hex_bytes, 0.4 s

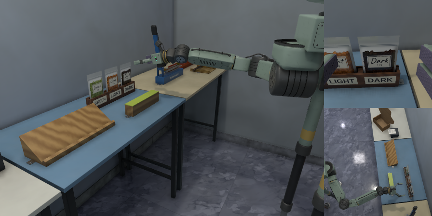R -109 276 1266, -83 25 49, 52 3 85, 106. Base. Camera 484, 0 40 92, 100 0 0

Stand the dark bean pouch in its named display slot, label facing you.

done
